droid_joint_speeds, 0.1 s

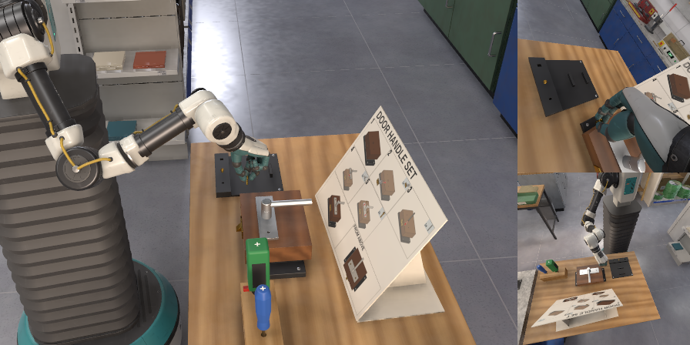R joints 14 36 103 49 -82 -18, 479 -357 118, -5 -3 -100, 88 46 -6, 1, tips 15 37 124, 24 52 126, 6 54 125, -10 40 64, -21 39 58. Torso joints 448. Base. Camera 240 -1517 1010, 18 78 -60, 97 -24 -1

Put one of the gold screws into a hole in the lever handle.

[0.31, 0.24, -0.62, 0.30, 0.14, -0.30, 1.00, 0.000, 0.000, 0.000, 0.000, 0.000, 0.000, 0.000, 0.000, 0.000, 0.000, 0.000, 0.000, 0.000, 0.000, 0.000, 0.000, 0.000, 0.000, 0.00]
